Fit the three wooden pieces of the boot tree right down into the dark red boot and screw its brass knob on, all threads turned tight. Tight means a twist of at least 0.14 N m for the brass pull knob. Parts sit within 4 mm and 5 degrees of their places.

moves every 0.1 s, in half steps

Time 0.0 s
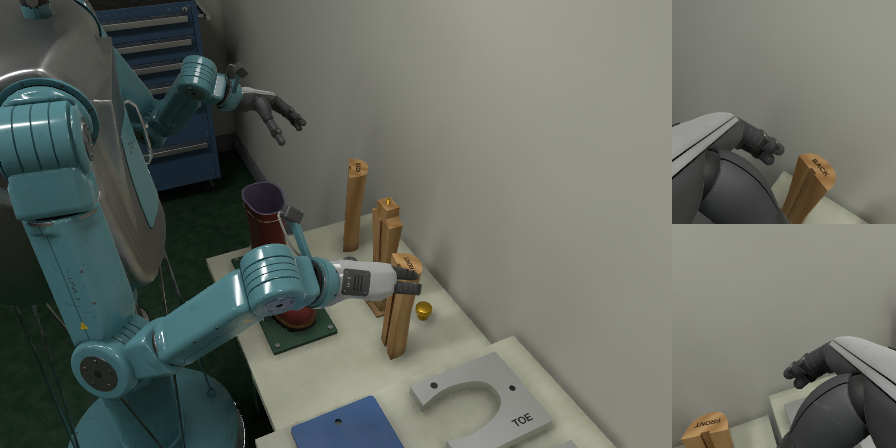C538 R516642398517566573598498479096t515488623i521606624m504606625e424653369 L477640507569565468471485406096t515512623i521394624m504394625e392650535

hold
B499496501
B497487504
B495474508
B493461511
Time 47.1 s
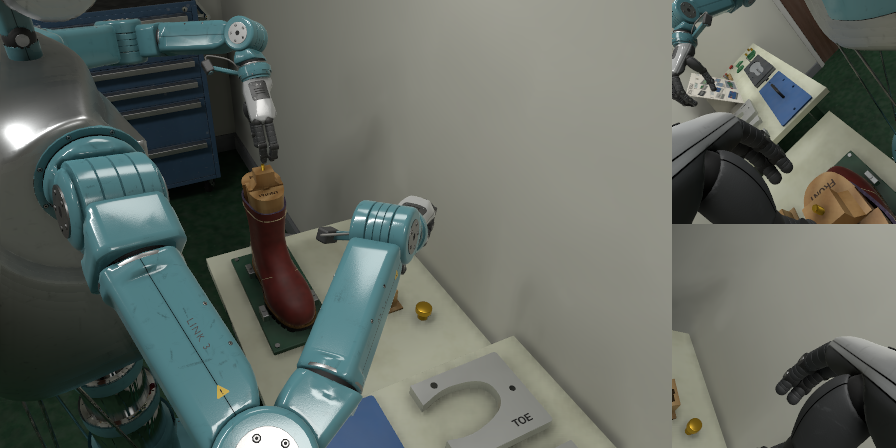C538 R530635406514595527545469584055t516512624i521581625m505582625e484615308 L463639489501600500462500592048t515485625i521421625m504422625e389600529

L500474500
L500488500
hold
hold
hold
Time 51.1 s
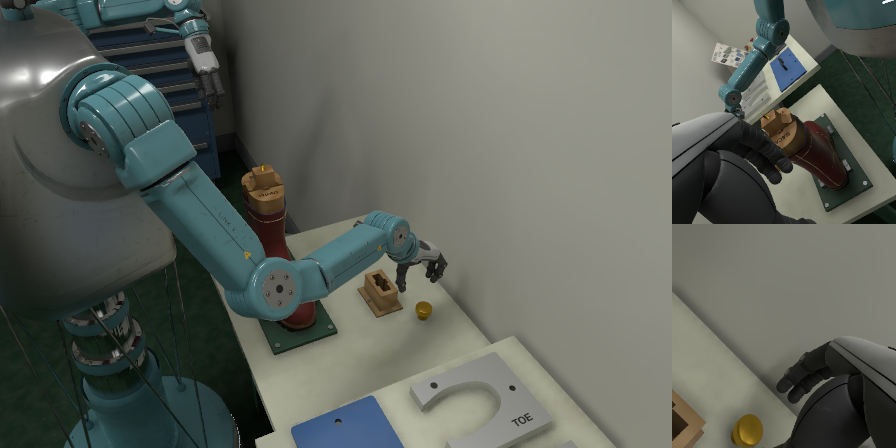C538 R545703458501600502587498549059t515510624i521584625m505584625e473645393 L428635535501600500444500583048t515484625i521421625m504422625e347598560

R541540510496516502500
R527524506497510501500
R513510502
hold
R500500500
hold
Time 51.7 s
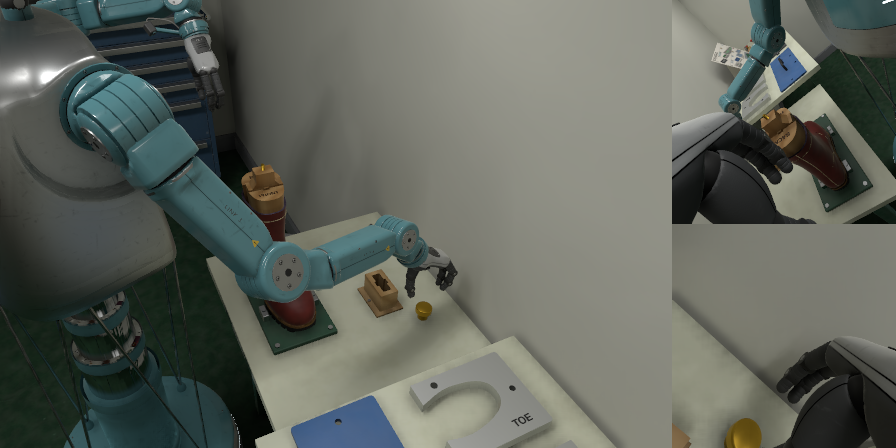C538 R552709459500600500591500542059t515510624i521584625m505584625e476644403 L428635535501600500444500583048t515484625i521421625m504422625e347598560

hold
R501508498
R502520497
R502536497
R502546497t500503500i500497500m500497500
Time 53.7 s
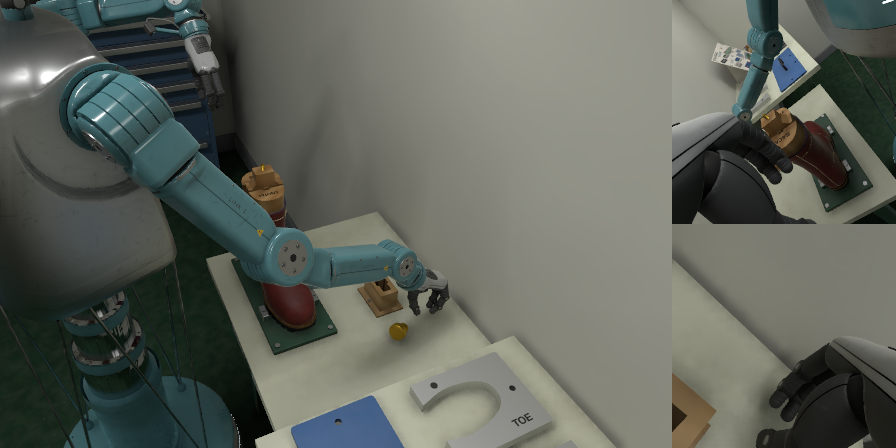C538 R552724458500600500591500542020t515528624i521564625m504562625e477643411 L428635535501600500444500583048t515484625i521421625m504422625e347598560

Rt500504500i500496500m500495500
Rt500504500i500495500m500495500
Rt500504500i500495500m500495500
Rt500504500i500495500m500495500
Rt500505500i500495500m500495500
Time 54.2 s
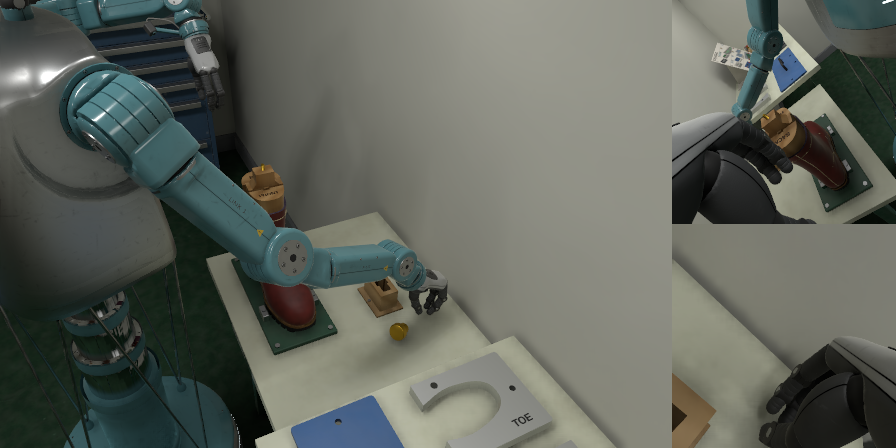C538 R552724458500600500591500542006t515534624i521557625m504554626e477643411 L428635535501600500444500583048t515484625i521421625m504422625e347598560

Rt500505500i500495500m500496500
R500498500t500498500i500504500m500508500
R500490500t500491500i500511500m500511500
R498478499t500485500i500515500m500516500
R493460496t500482500i500518500m500515500
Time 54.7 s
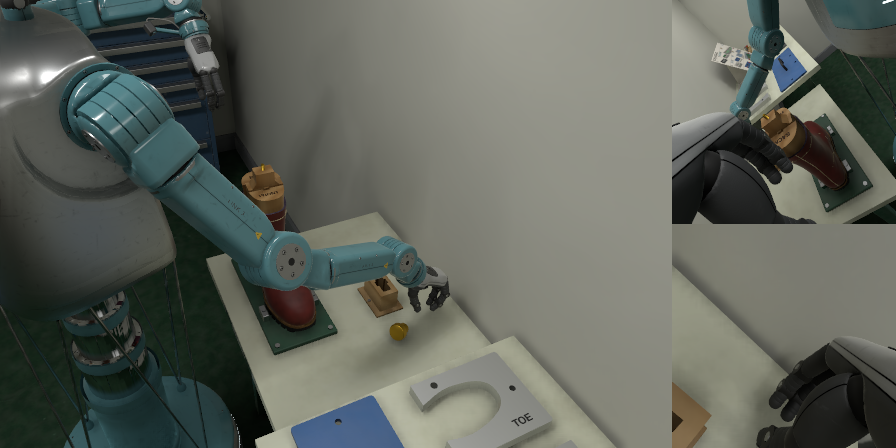C538 R552721458500600500591500542024t515527625i521566625m504565626e477644409 L428635535501600500444500583048t515484625i521421625m504422625e347598560

R485450486502500501500t500481500i500519500m500517500
R469452470t500485500i500515500m500515500
R451462458m500512500
R444472454
R449480457
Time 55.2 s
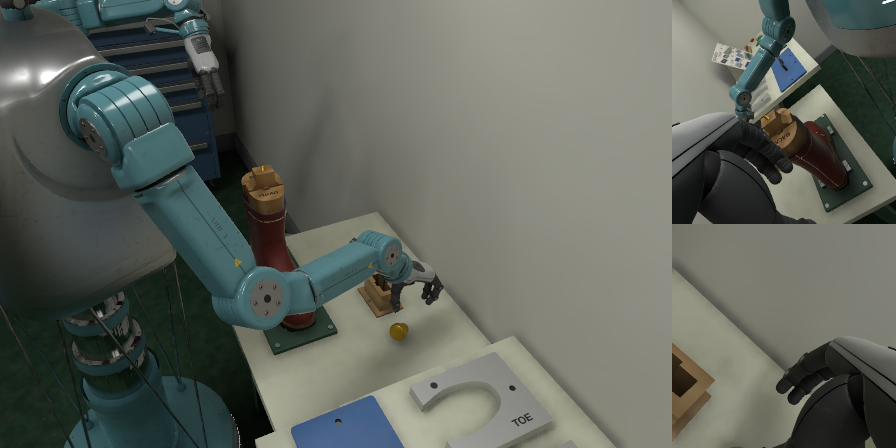C538 R543711450500600500591500542059t515510625i521584626m504583626e469647391 L428635535501600500444500583048t515484625i521421625m504422625e347598560

R463488469
R477494480
R489498491
hold
R500500500
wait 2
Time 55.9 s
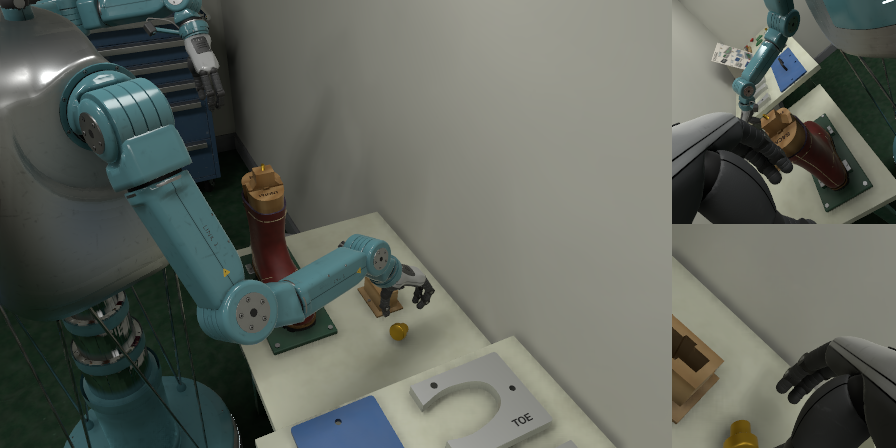C538 R537709446500600500591500542060t515509625i521584626m504584625e465647384 L428635535501600500444500583048t515484625i521421625m504422625e347598560

R500506500
R498516499
R497530498
R496542499t500502500m500499500
R496548499t500506500i500495500m500495500
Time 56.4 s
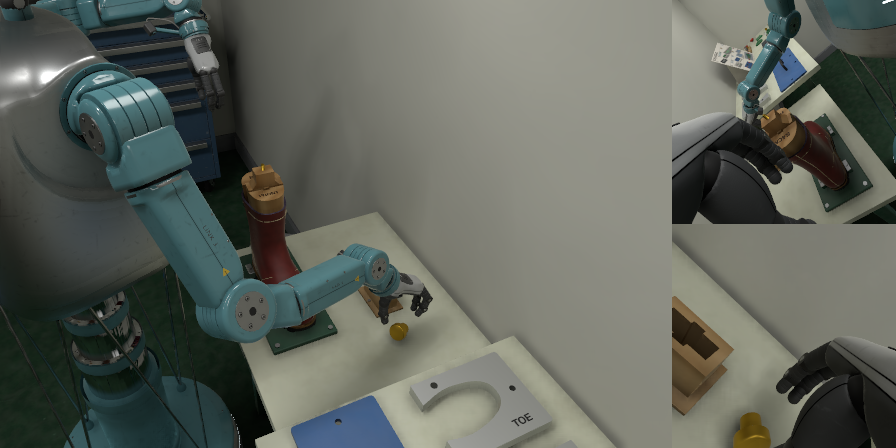C538 R536716445500600500591500542059t515510625i521584626m504584626e464648386 L428635535501600500444500583048t515484625i521421625m504422625e347598560

R497546501
R500538500t500505500i500495500m500495500
R500530500t500504500i500495500m500495500
R498520499t500504500i500495500m500495500
Rt500504500i500495500m500495500
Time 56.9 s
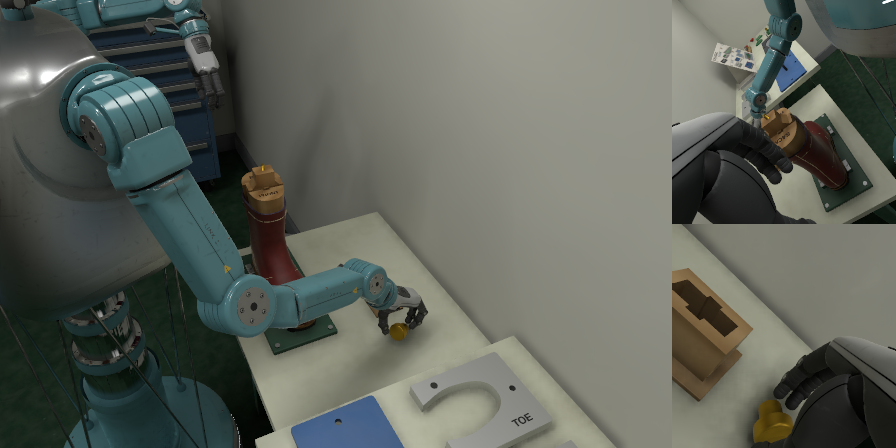C538 R536724445500600500591500542043t515517625i521575626m504575626e463649390 L428635535501600500444500583048t515484625i521421625m504422625e347598560

Rt500504500i500494500m500495500
Rt500504500i500494500m500494500
Rt500504500i500494500m500494500
Rt500505500i500499500m500494500
Rt500505500m500494500
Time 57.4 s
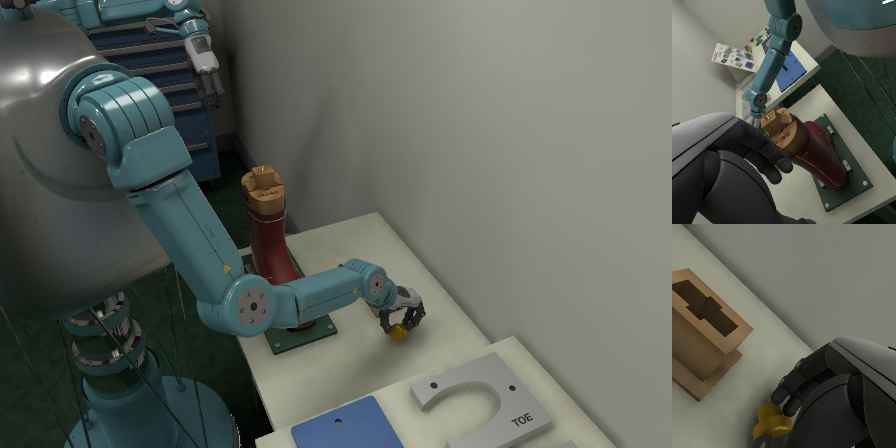C538 R536724445500600500591500542031t516522625i521570626m504567626e463649390 L428635535501600500444500583048t515484625i521421625m504422625e347598560

R501500498t499500500m500494500
Rt500505499i500495499m500498499
R501502498t500508498i500493499m500498498
Rt500509498i500493499m500497498
hold
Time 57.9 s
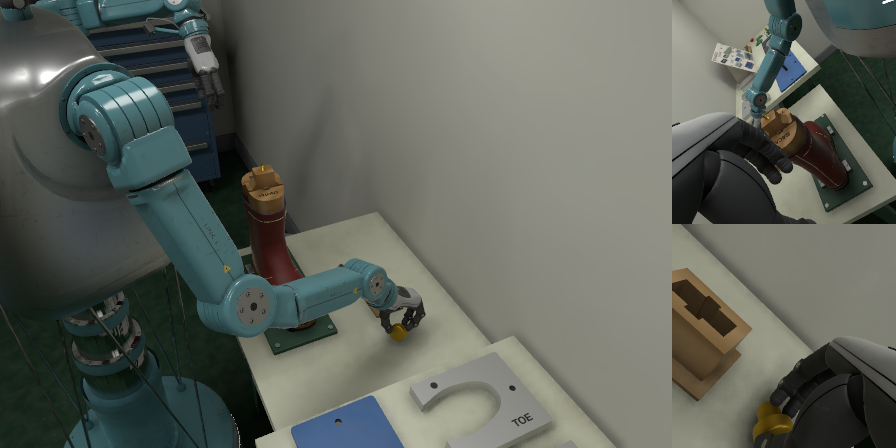C538 R536724445500600501591500542027t515524624i522567625m504565625e463649390 L428635535501600500444500583048t515484625i521421625m504422625e347598560

hold
Rt500505499i499497499
Rt500501500i500499500m500499500
Rt500499500i500501500m500501500
Rt500499500i500502500m500502500
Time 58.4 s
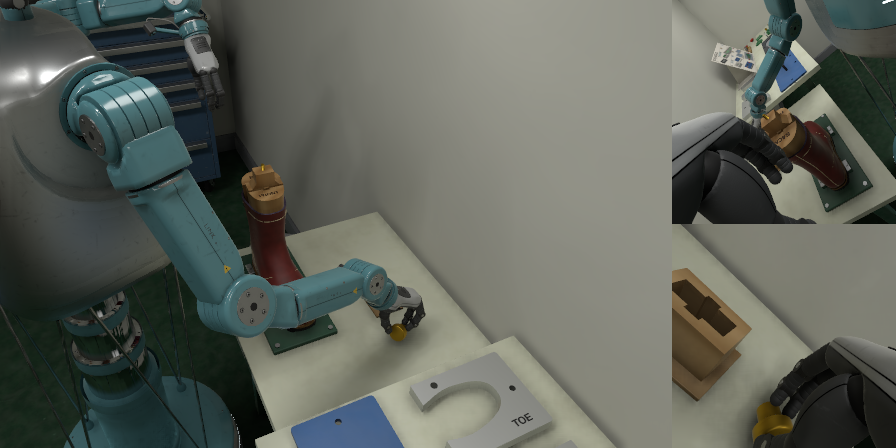C538 R536724445500600501591500542028t515523624i522567625m504565625e464649390 L428635535501600500444500583048t515484625i521421625m504422625e347598560

Rt500498500i500503500m500503500
Rt500498500i500504500m500504500
Rt500494500i500509500m500509500
Rt500489500i500516500m500514500
Rt500488500i500516500m500514500
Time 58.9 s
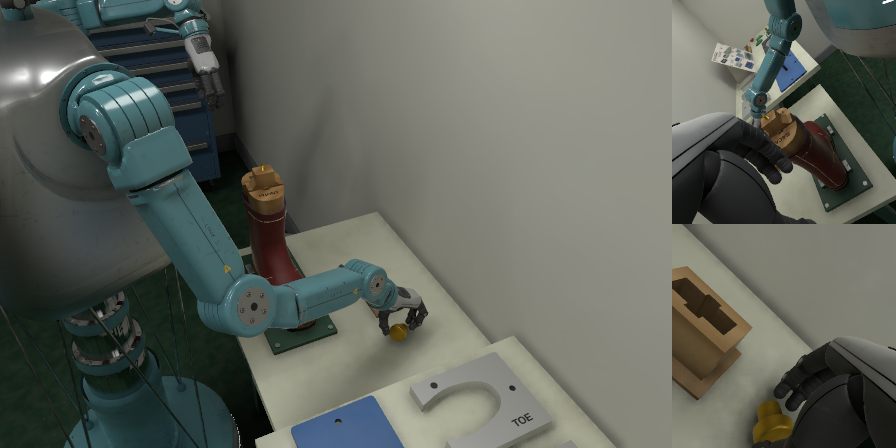C538 R536724445500600500591500542049t515514625i521580625m503577625e464649390 L428635535501600500444500583048t515484625i521421625m504422625e347598560

Rt500493500i500509500
Rt500497500i500502500m501505500
hold
R500498500
R500488500
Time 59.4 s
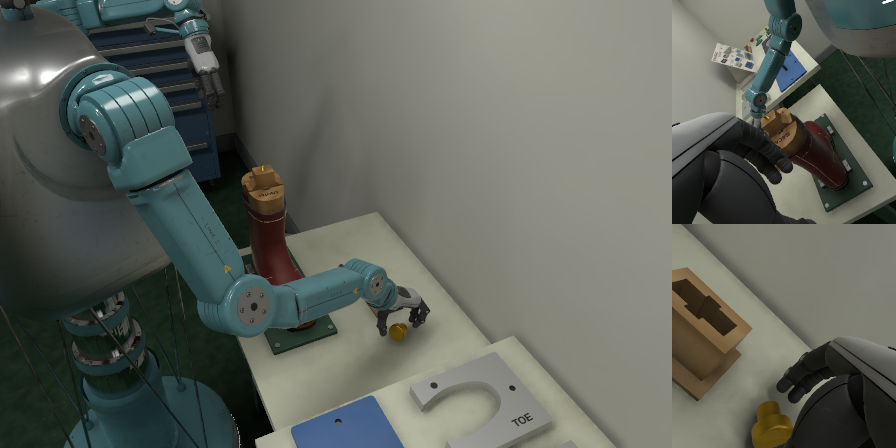C538 R536724445500600500591500542060t515509624i522585625m504584625e464649390 L428635535501600500444500583048t515484625i521421625m504422625e347598560

R500474500500502500500
R500460500504504501500
R502456501510506499500
R502472504520512499500
R502490504528518501500
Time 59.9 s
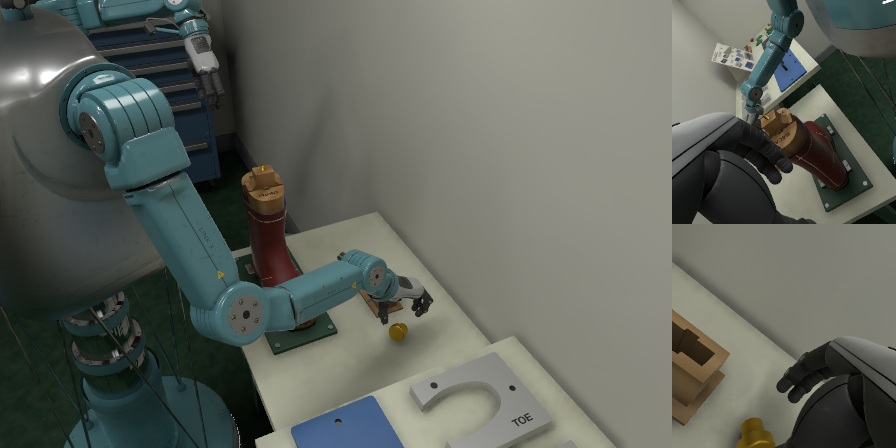C538 R537715446501599511593496536060t515509624i522585625m504584625e462649386 L428635535501600500444500583048t515484625i521421625m504422625e347598560

R502500504532520502500
R503500502533520500500
R504502501533520500500
R504500498532522499500
R502502497532522499500
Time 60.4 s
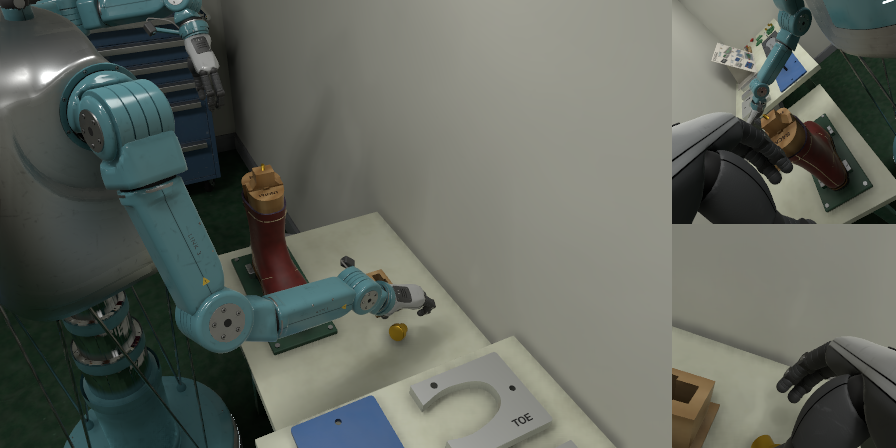C538 R538715447505592539598488515060t515509624i522585625m504584625e455651385 L428635535501600500444500583048t515484625i521421625m504422625e347598560

R502502497532522499500
R502502494532522499500
R499504490532522499500
R498506489532524499500
R498504489532524499500
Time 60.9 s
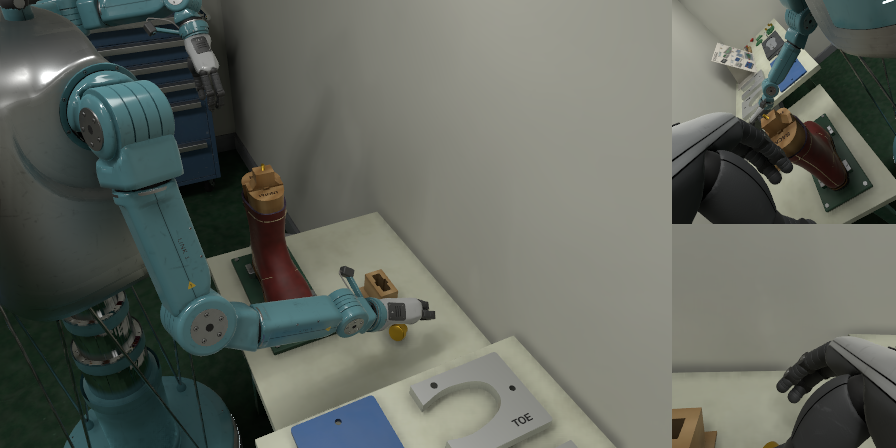C538 R538715446515579559599487494060t515509624i522585625m504584625e449653387 L428635535501600500444500583048t515484625i521421625m504422625e347598560

R494506487530524498500
R492508483530524498500
R489510481530524498500
R486512481529524495500
R484514480529526495500
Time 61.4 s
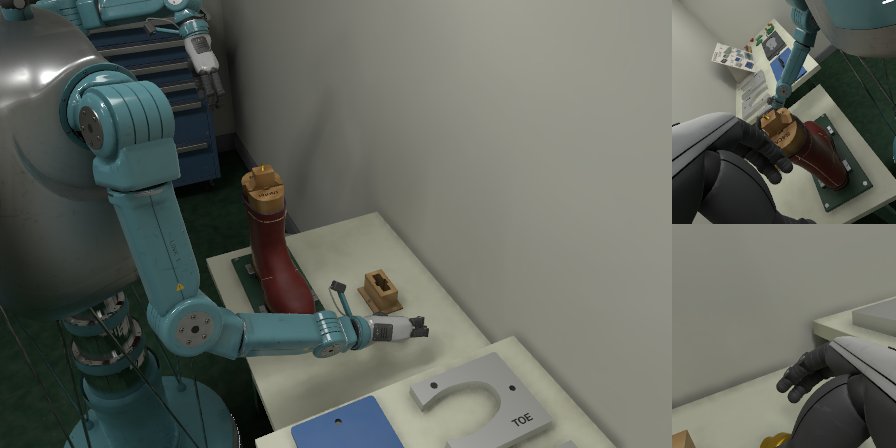C538 R537716442531560574594490469060t515509624i522585625m504584625e443655388 L428635535501600500444500583048t515484625i521421625m504422625e347598560

R482514476528526497500
R477514473528526497500
R474516471528526494500
R474516474525524495500
R477514477522522495500
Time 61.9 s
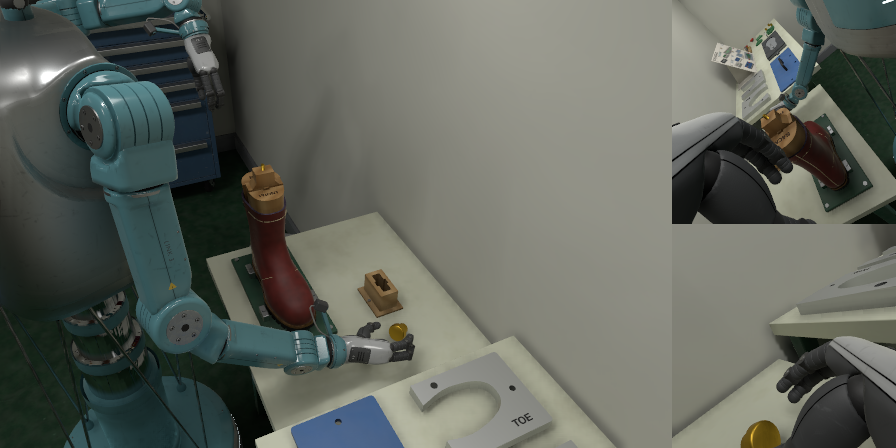C538 R531719435551539577584497446060t515509625i522585625m504584625e439656390 L428635535501600500444500583048t515484625i521421625m504422625e347598560

R484510485517516497500
R489506491509510497500
hold
hold
hold
R504504505
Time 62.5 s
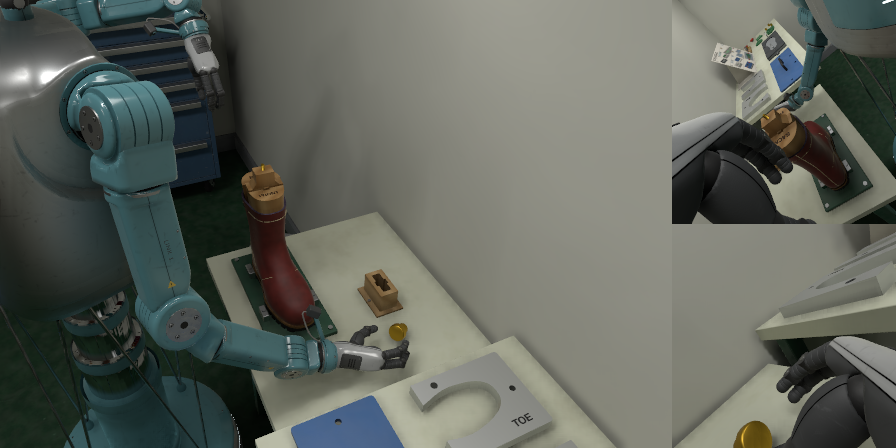C538 R529721433558532575579499439060t515509624i522585625m504584625e438656392 L428635535501600500444500583048t515484625i521421625m504422625e347598560

R510510511499498502500
R516516520
R520520528499498502500
R520518528
R517514525
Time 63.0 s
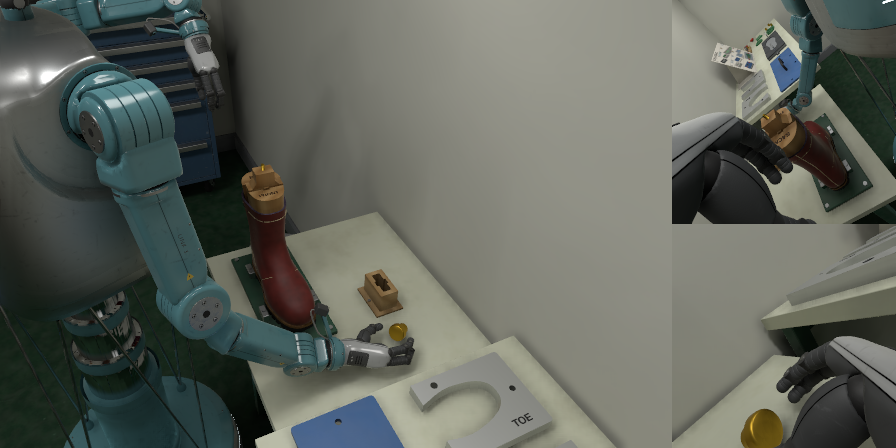C538 R533724438556533576580500440060t515509624i522585625m504584625e445656398 L428635535501600500444500583048t515484625i521421625m504422625e347598560

R514510519
R510506514
R507504507
hold
hold
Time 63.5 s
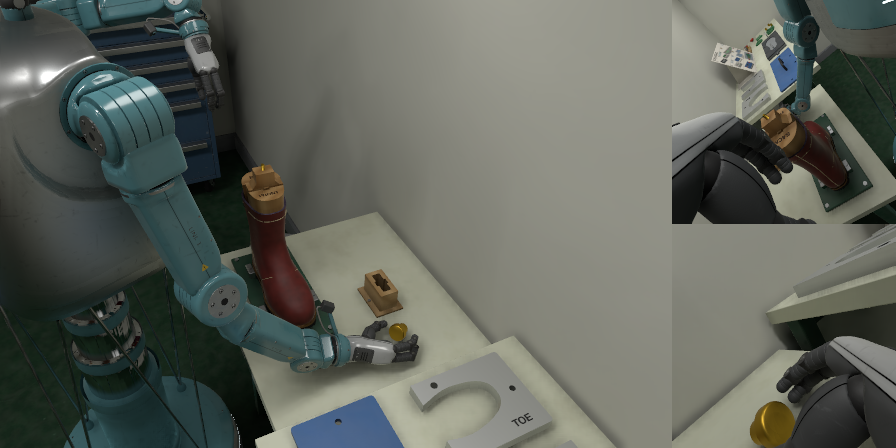C538 R535726441557533576580500440060t515509624i522585625m504584625e450656403 L428635535501600500444500583048t515484625i521421625m504422625e347598560

Rt500503500i500497500m500497500
Rt500506500i500495500m500495500
Ri500495500
Rt500504500i500495500m500495500
Rt500504500i500495500m500495500
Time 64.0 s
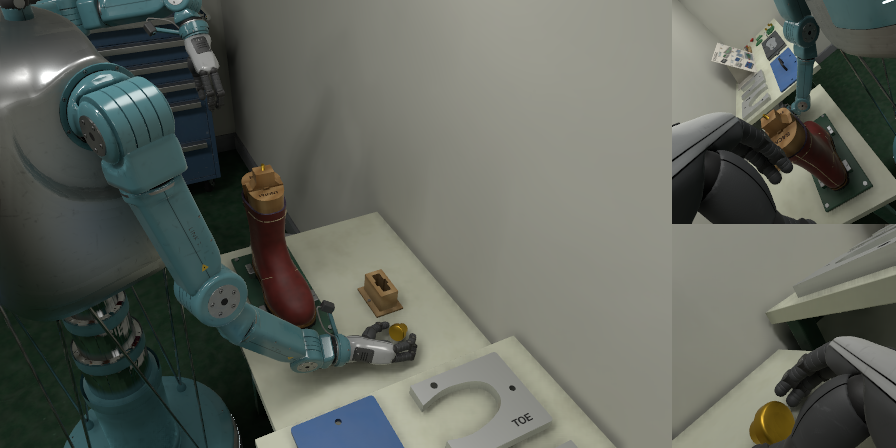C538 R535726441556533576580500440048t515515625i521578625m504578625e450656403 L428635535501600500444500583048t515484625i521421625m504422625e347598560

Rt500504500i500495500m500495500
Rt500504500i500495500m500496500
Rt500504500i500495500m500496500
Rt500504500i500495500m500496500
Rt500504500i500495500m500496500
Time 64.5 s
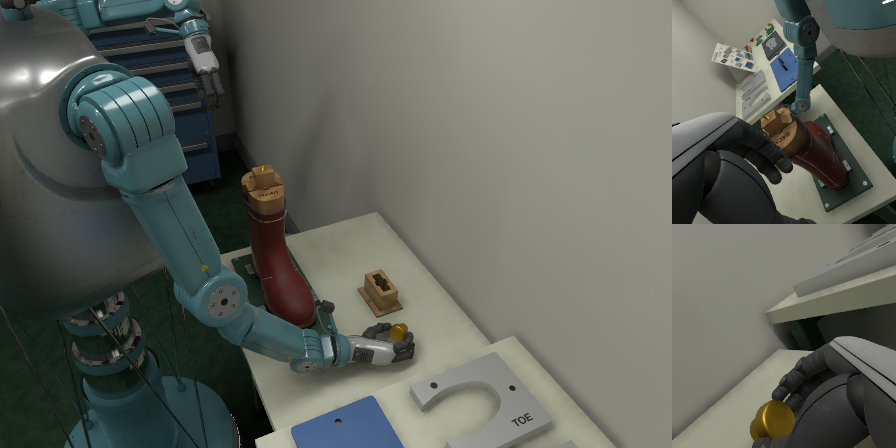C538 R535726441556533576580500440035t515521625i521571625m505572625e450656403 L428635535501600500444500583048t515484625i521421625m504422625e347598560

Rt500505500i500495500m500496500
Rt500501500i500495500m500496500
Ri499500500m500495500
Rt500506499i499497499m499500500
Rt501514497i499493498m500499499
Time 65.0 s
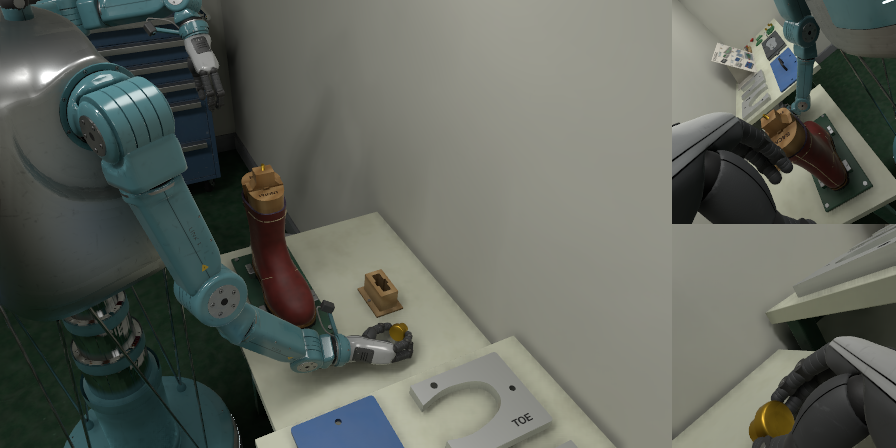C538 R535726441556533576580500440032t515521625i521568625m504569625e450656403 L428635535501600500444500583048t515484625i521421625m504422625e347598560

Rt501521495i500488497m500497498
Rm500495498
Rt501519495i500487496m500494498
hold
hold
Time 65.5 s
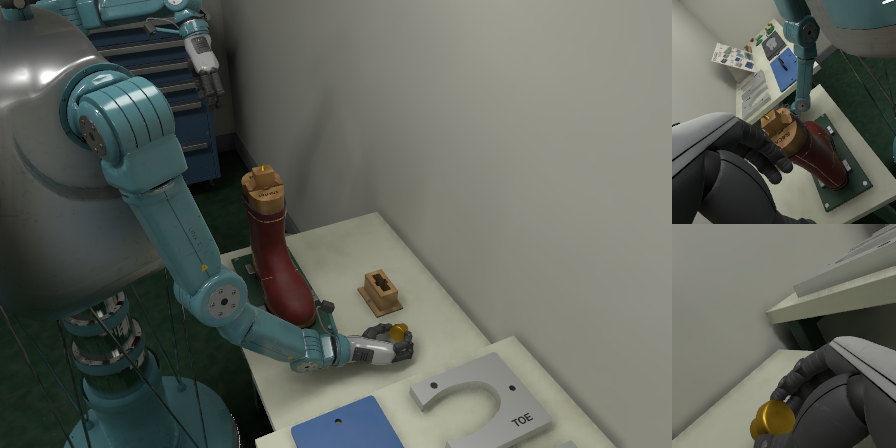C538 R535726441556533576580500440030t515524624i522568625m504569625e450656403 L428635535501600500444500583048t515484625i521421625m504422625e347598560

R499490502
R499476502
R496462502497496501500
R492454504493490500500
R483448511486482496500
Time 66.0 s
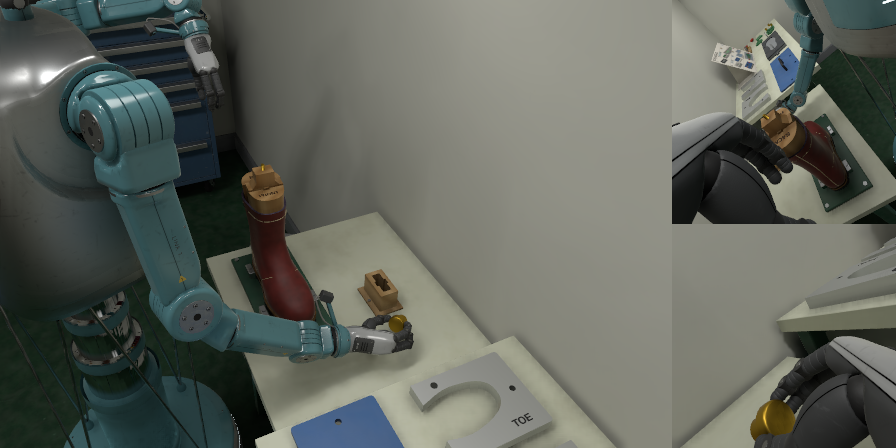C538 R534718442553536577583498444030t515524624i522568625m504569625e442657397 L428635535501600500444500583048t515484625i521421625m504422625e347598560

R476444515482476495500
R469444518476472496500
R471442519476470496500
R471442522476468496500
R471442522477468495500
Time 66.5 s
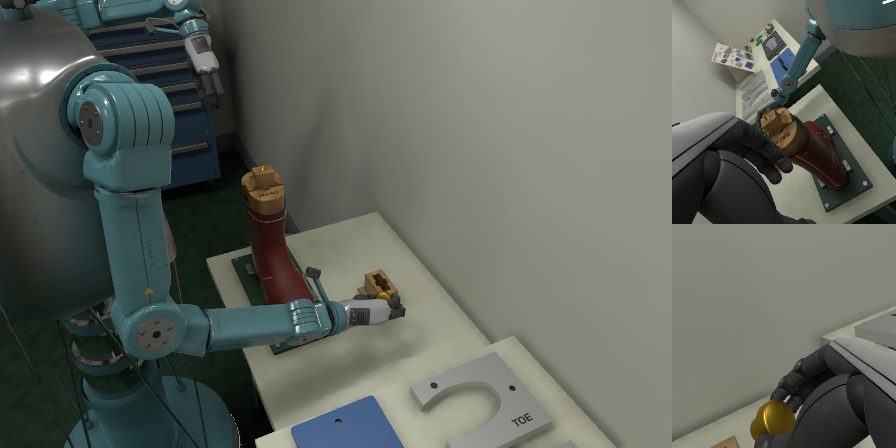C538 R526704447533552579594486470030t515524624i522568625m504569625e430655387 L428635535501600500444500583048t515484625i521421625m504422625e347598560

R470444521477470495500
R470444521476470496500
R471444522476470496500
R471444522476468496500
R470444523476468496500
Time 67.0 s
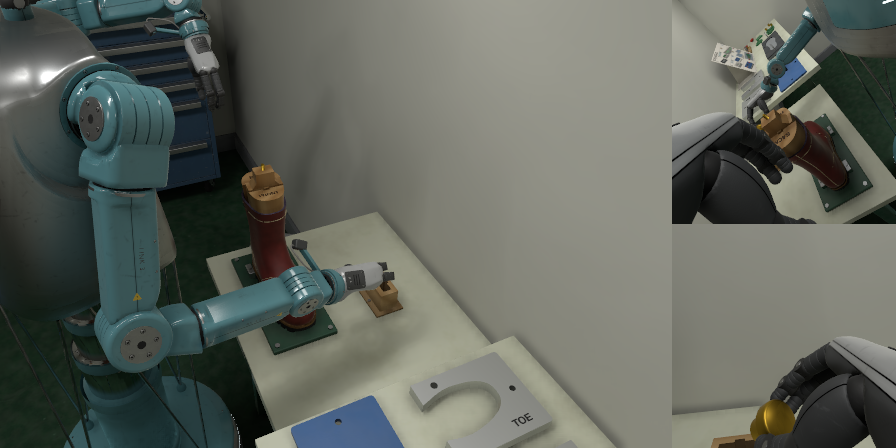C538 R517690453514568572598479500030t515524624i522568625m504569625e427652379 L428635535501600500444500583048t515484625i521421625m504422625e347598560

R470444523478468497500
R469444522479468496500
R467446524480468494500
R467446524481468492500
R466446526481466492500
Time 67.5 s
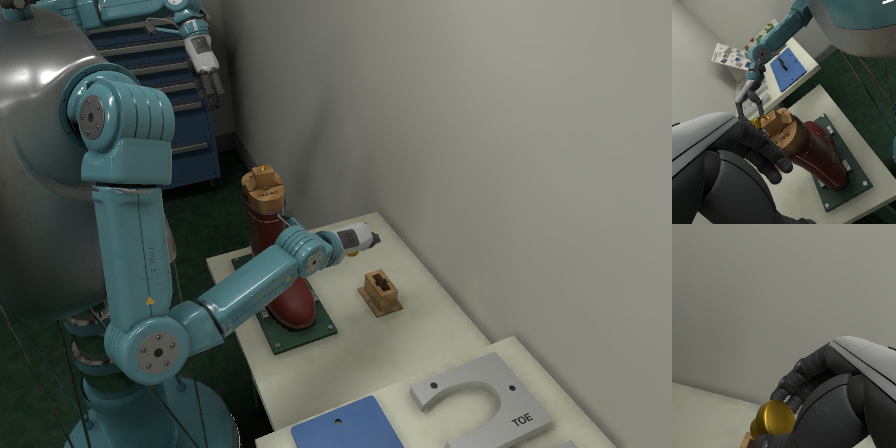C538 R508677458499581559592477532030t515524624i522568625m504569625e435648370 L428635535501600500444500583048t515484625i521421625m504422625e347598560

R466448526481466492500
R466448526482466491500
R465448527484466492500t503519495i499487497e571472480
R465450527485464490500
R462452528487464491500
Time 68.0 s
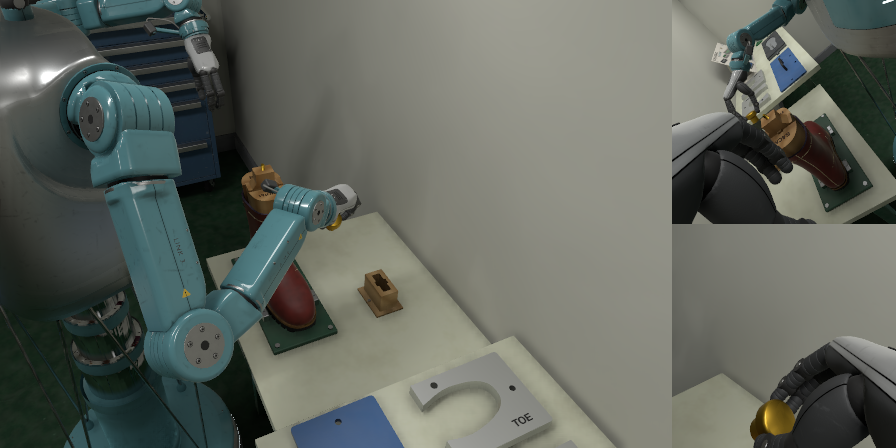C538 R499664465490589544575478562030t515524624i521568626m504569625e452642364 L428635535501600500444500583048t515484625i521421625m504422625e347598560

R462450528488464490500
R462450528488464490500
R462452528488464490500
R462452528488464490500
R462452528488464490500
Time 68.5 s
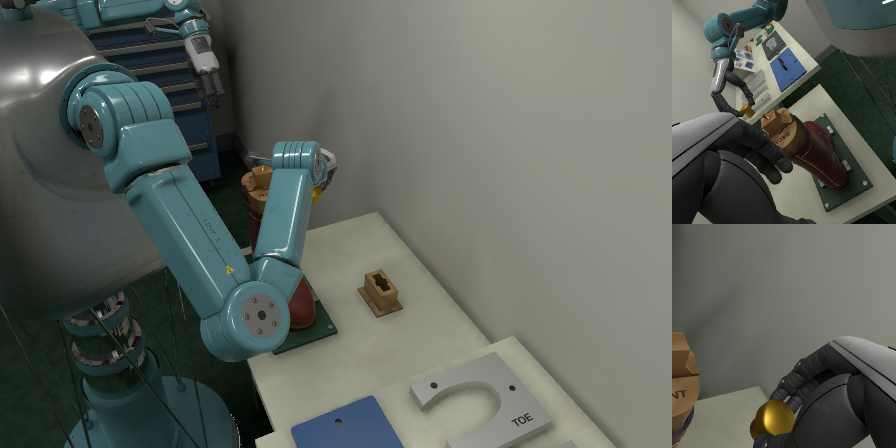C538 R488651472488595529549480585030t515524624i521568626m504569625e471634367 L428635535501600500444500583048t515484625i521421625m504422625e347598560

R462452528488464490500
R462452528488466490500
R461452527488466490500
R461452527488464490500
R461452527488464490500
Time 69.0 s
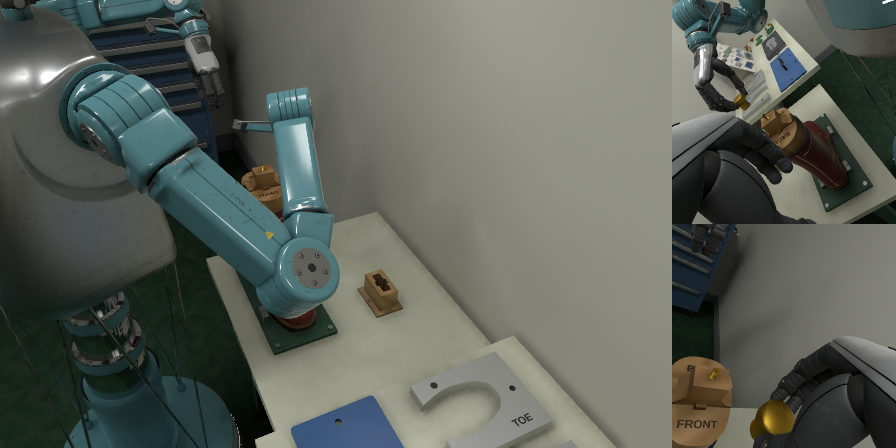C538 R478639478491599514517488598030t516524624i521568626m504569625e487628381 L428635535501600500444500583048t515484625i521421625m504422625e347598560

R460452529489464491500
R455462532489464491500
R451476537488466490500
R451498537490472489500
R454516534494478491500
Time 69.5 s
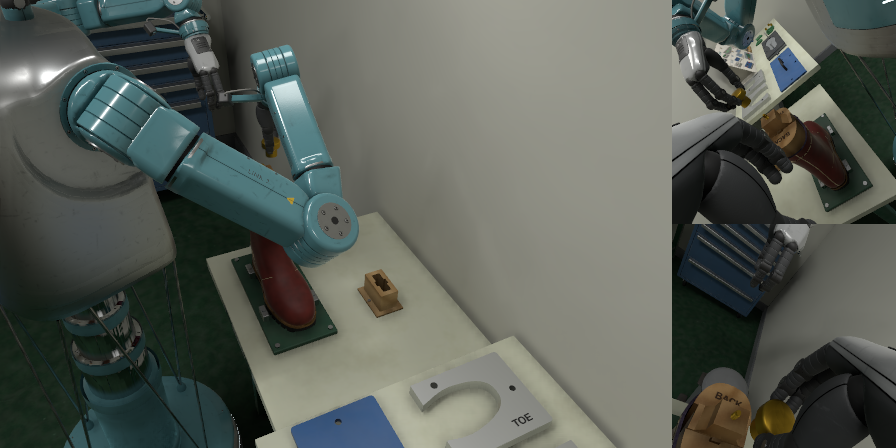C538 R467634486498600502488498599030t516524624i521568626m504569625e494626404 L428635535501600500444500583048t515484625i521421625m504422625e347598560

R465522525496486495500
R477516516
R488510507500498500500
hold
hold
hold
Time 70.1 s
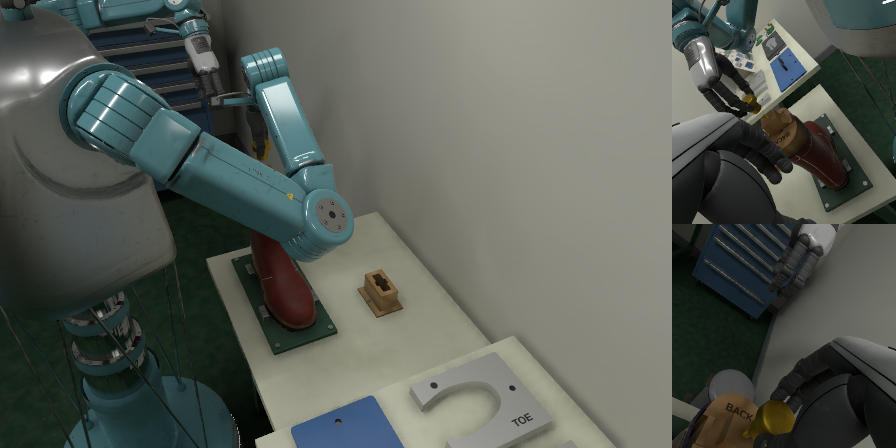C538 R463637489500600500483500599030t516524624i521568626m504569625e493628410 L428635535501600500444500583048t515484625i521421625m504422625e347598560

R499506502
R499514502
R499520502t501518495
R501520503
R501518503
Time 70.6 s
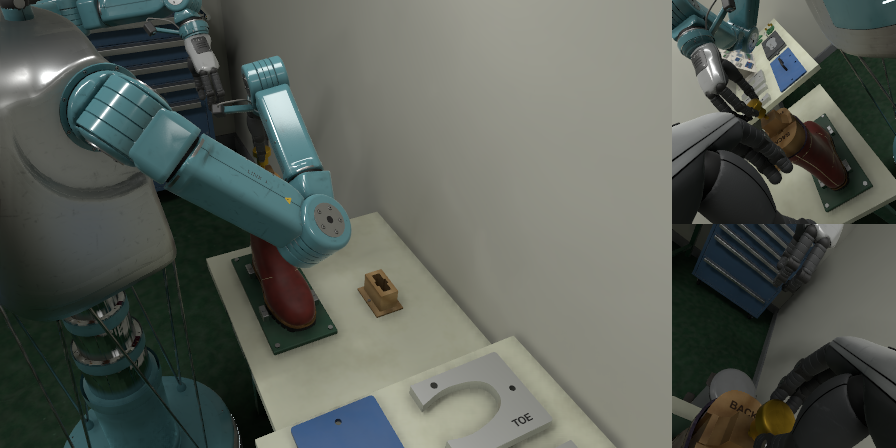C538 R462641490499600500483499599030t515524624i521568626m504569625e492629409 L428635535501600500444500583048t515484625i521421625m504422625e347598560

R499518502
R500516500
R500512500
R500506500
hold
hold
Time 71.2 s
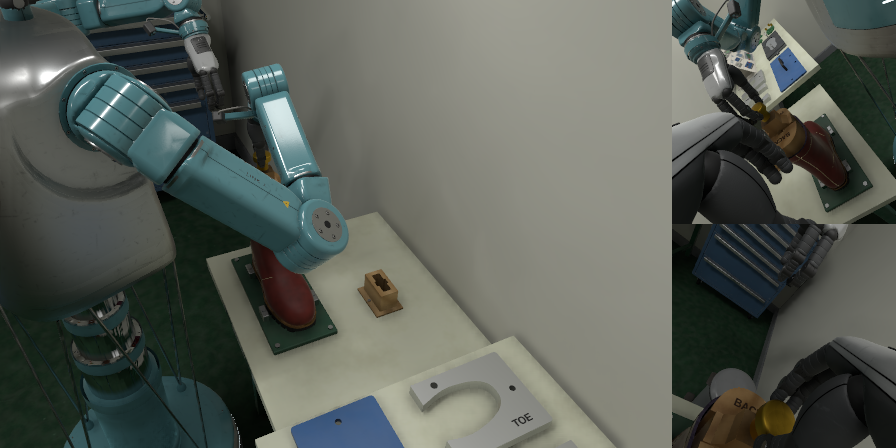C538 R462644490499600501483499599030t515523624i521567626m504568625e491631407 L428635535501600500444500583048t515484625i521421625m504422625e347598560

R503500499498514499500
R504498498498528499500e488514507
R504500498498546499500
R504500498500560500500
R504500498500570500500
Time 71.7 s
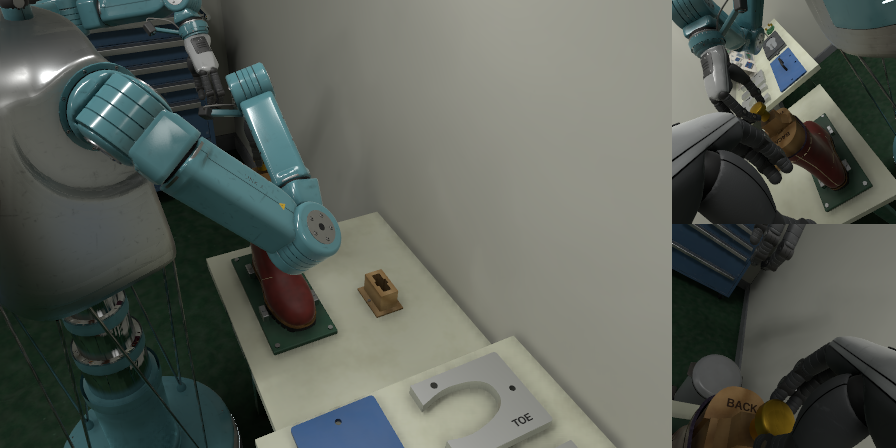C538 R462644490500600501507499600030t515523624i522568626m504568625e487634410 L428635535501600500444500583048t515484625i521421625m504422625e347598560

R504500498498568499500t500514497i499490497m500496499
R502500497498552499500t500505499i500496499m500499499
R502500497t500499500i500501500m500501500
R502500497498474499500t500499500i500501500m500501500
R501500498497424501500t500498500i500501500m500501500
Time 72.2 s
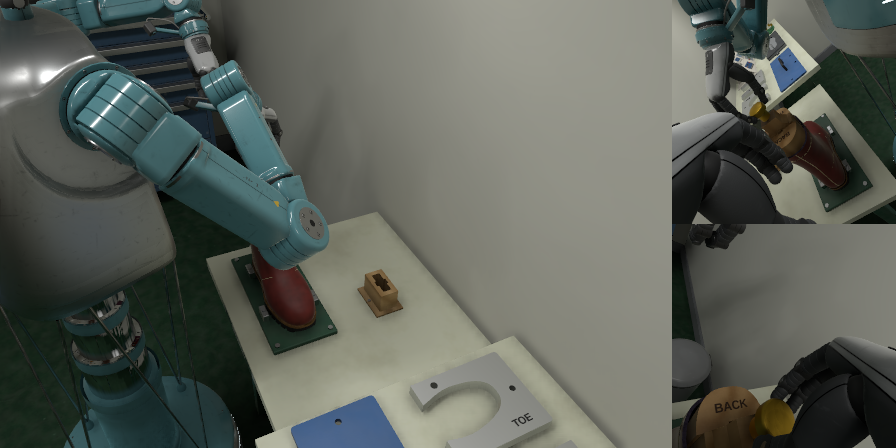C538 R463644490500600501540499592033t516522624i522570626m504570625e484637415 L428635535501600500444500583048t515484625i521421625m504422625e347598560

R501502498499398502500t500497500i500502500m500502500
R501500498501392503500t500494500i500506500m500506500
R500498500502392501500t500496500i499507499m500507500
R499496502502392501500m500505500e522472514
R499498502502394501500i499502499
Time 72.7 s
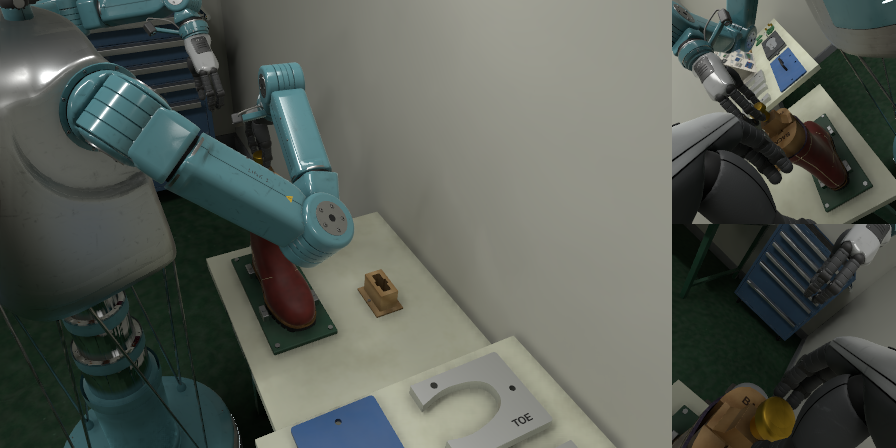C538 R463644489500600500449500586045t516517624i521578625m504577625e493627409 L428635535501600500444500583048t515484625i521421625m504422625e347598560

R500498500502394501500i500499500
R502498501500394500500
R499500502500392500500
R499500502500392500500e509452580
R499500502500394500500e520424575
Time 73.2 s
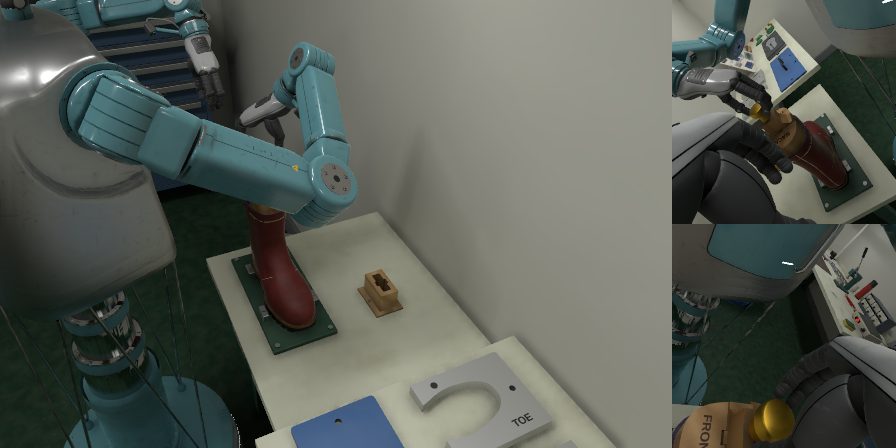C538 R462644490499600500401499517045t516517624i521577625m504577625e495620426 L428635535501600500444500583048t515484625i521421625m504422625e347598560

R502498501500394500500t499500500e518408574
R500500500500394500500e507408574
R500500500500394500500e495408573
R500500500500394500500e485408569
R500500500501394498500e478406567
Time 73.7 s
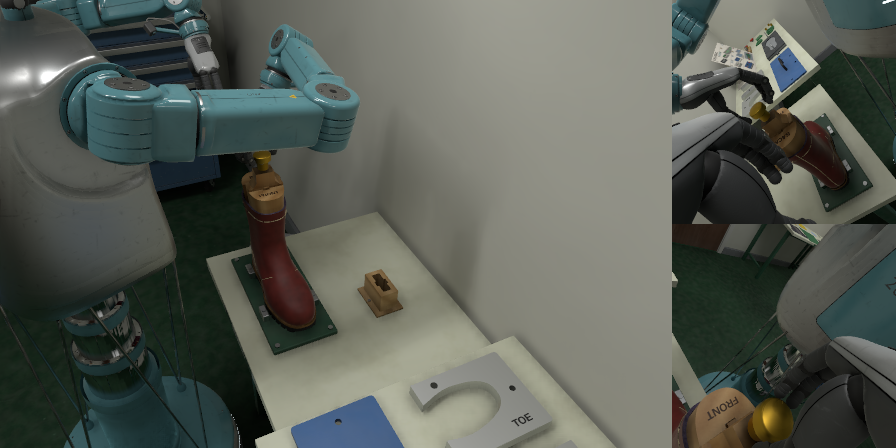C538 R463644490500600499437499422045t515517624i521577625m504577625e496596446 L428635535501600500444500583048t515484625i521421625m504422625e347598560

R500500500501394498500t500503500i500498500m500498500e472406558
R498500499500394500500t500505500i500496500m500496500e466408552
R500500500499402502500i500496500e464408541
R501502498499438502500t500504500i500496500m500496500e475440524
R501500498500476500500t500504500i500496500m500496500
